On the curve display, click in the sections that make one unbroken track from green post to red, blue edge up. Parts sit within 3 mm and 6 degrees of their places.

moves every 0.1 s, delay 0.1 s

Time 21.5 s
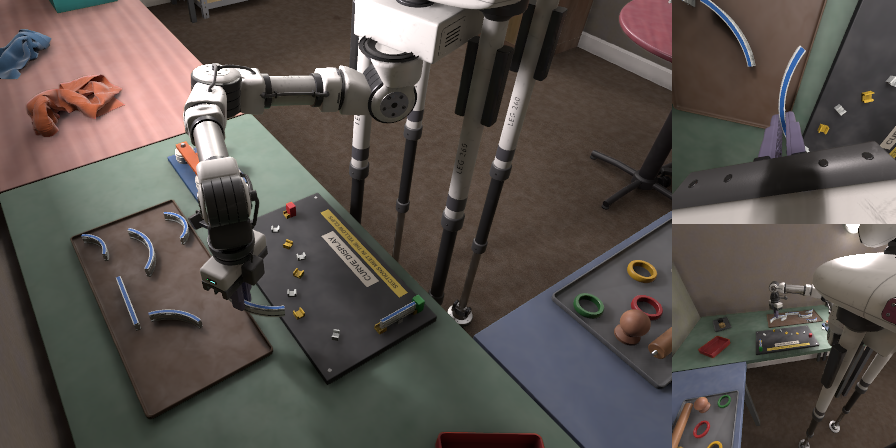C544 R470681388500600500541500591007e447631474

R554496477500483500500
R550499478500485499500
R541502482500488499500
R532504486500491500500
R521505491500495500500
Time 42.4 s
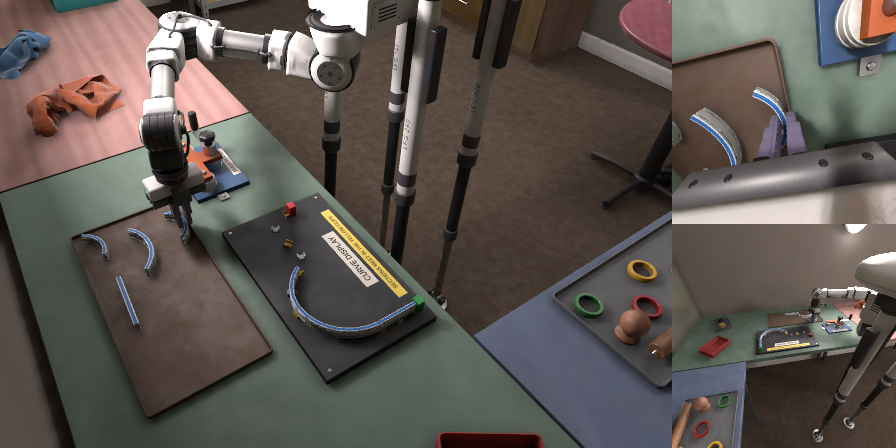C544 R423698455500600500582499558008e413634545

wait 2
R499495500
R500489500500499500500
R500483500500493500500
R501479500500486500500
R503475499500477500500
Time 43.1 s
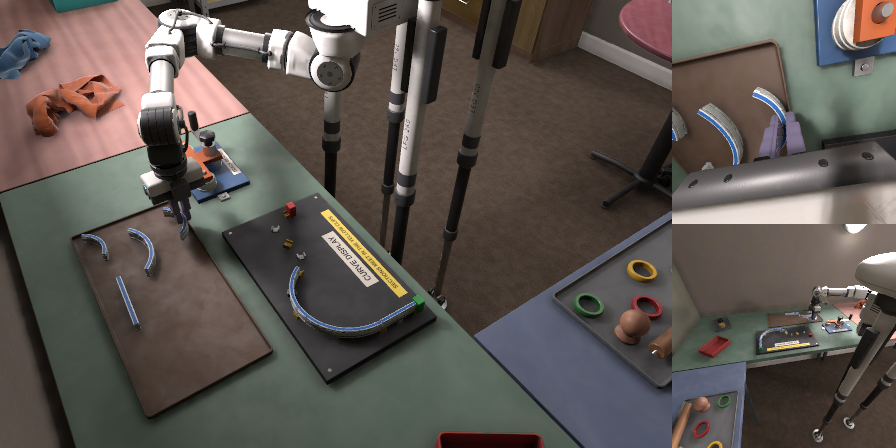C544 R423693455500600500578500563008e414631545

R505473499500471500500
R509473498500468500500
R511474497500466500500
R515477497500465500500
R517480496500465500500
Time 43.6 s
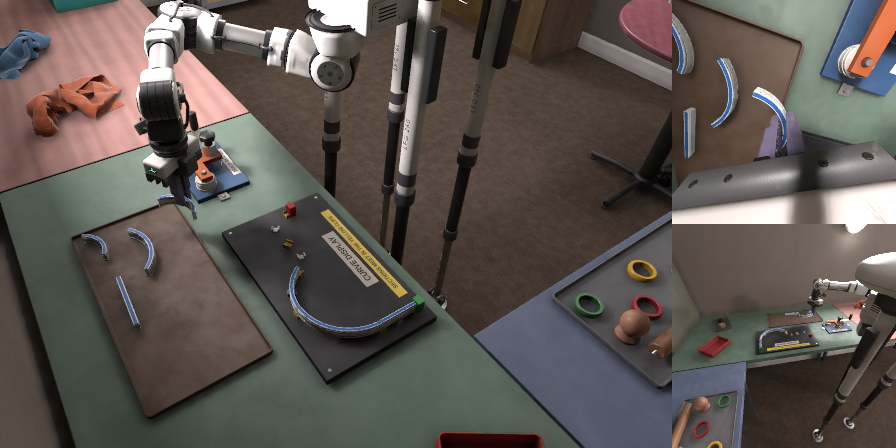C544 R427679454500600500532500595008e414627543

R519483496500466500500
R521486496500466500500
R523489495500465500500
R523492494500465500500
R524495494500466500500e501497486
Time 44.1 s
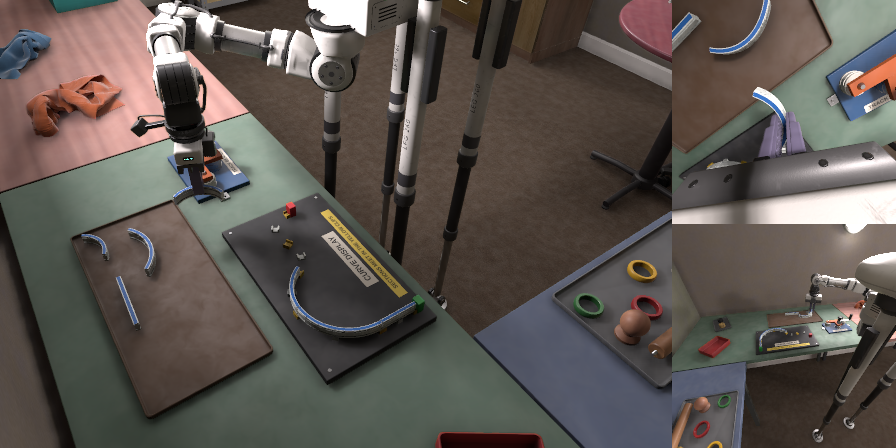C544 R438671452500600500468500595008e414627537

R525498495500466500500e502491489
R525500495500466500500e502494486
R525503494500466500500
R525506494500466500500
R525509494500466500500
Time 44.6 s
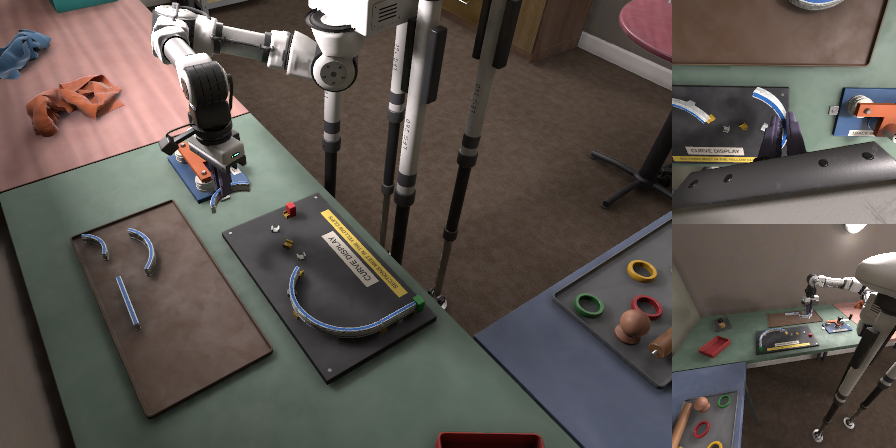C544 R451671449500600500418501558008e414626529

R524513495500466500500
R520517495500468500500
R515519497500473500500
R510518498500478500500
R505514499500485500500
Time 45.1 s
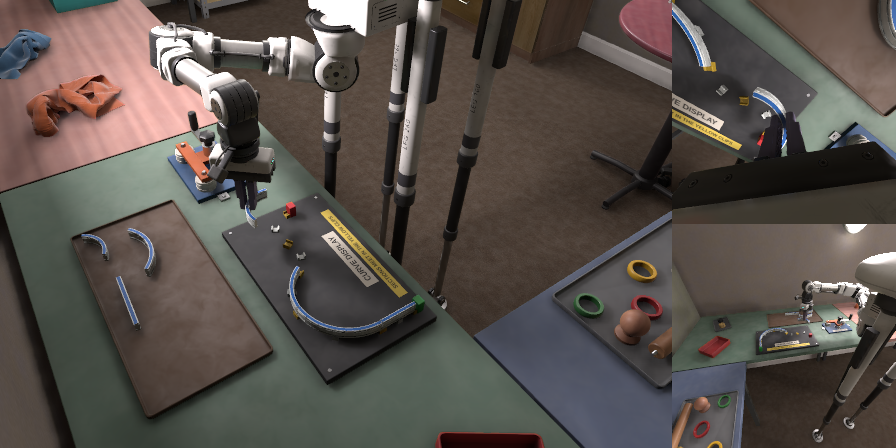C544 R462679446501600500400501505008e414634522

R502509500500491500500
R500504500500496500500
hold
hold
R500500500500500500500
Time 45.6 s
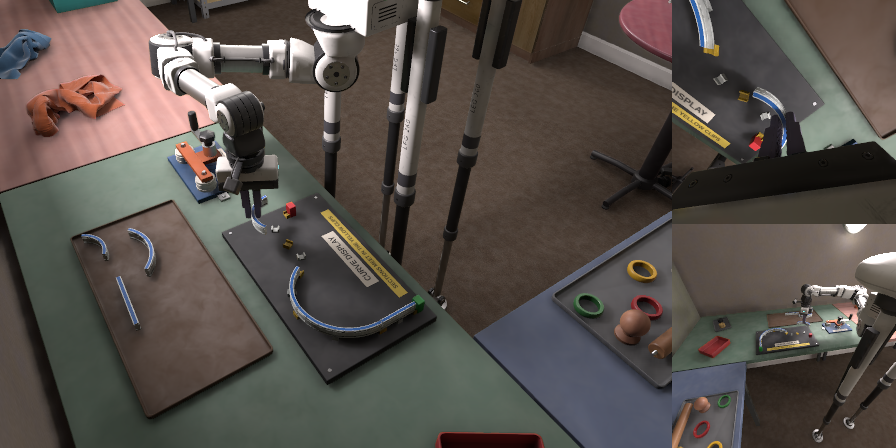C544 R463682446501600500400501492008e414635521

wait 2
R504500502
R509502504
R516504507
R521506510
R519509509
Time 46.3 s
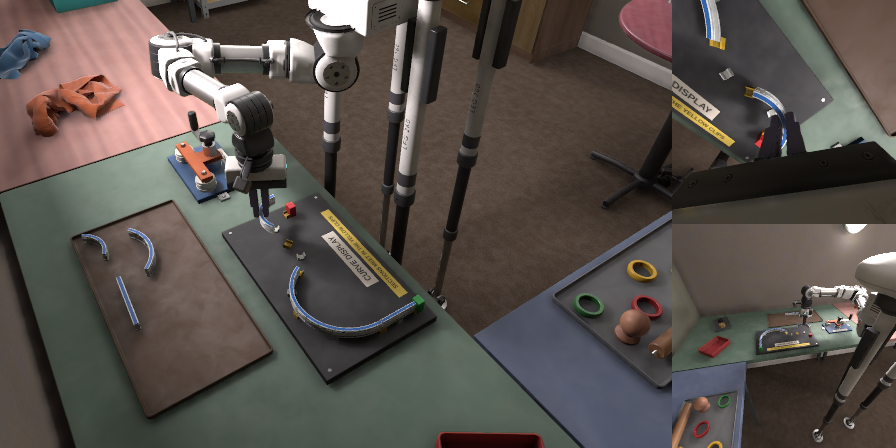C544 R469684449500600500400500492008e414635520

R514512506501500500500
R507514503
R502514501
R500513500
R500512500
